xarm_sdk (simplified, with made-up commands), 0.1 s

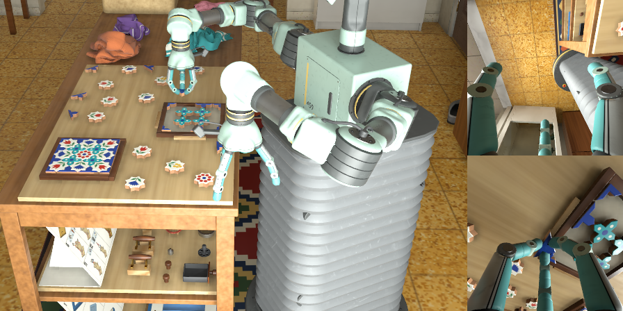R 286 -564 70, 0 -1 -100, 39 92 -1, 14, tips 0 -14 146, 14 7 146, -14 7 147. L 425 190 224, 0 0 -100, 0 -100 0, 142, tips 0 82 147, 71 -41 147, -71 -41 147. Base. Camera 916 1225 1018, -35 -76 -54, -91 41 1
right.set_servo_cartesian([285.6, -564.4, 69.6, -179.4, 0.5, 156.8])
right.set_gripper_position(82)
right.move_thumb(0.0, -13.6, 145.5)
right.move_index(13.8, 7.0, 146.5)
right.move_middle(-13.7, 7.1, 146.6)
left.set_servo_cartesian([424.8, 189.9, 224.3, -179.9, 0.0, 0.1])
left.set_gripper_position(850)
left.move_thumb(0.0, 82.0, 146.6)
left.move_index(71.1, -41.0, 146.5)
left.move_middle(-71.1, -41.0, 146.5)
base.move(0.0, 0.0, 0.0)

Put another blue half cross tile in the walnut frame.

right.set_servo_cartesian([292.0, -525.8, 57.0, -180.0, 0.2, 155.0])
right.set_gripper_position(0)
right.move_thumb(0.0, -7.8, 142.6)
right.move_index(1.9, 2.6, 140.5)
right.move_middle(-1.0, 2.7, 140.6)
left.set_servo_cartesian([424.7, 189.5, 224.5, -180.0, 0.0, 0.1])
base.move(-0.1, 0.0, 0.0)
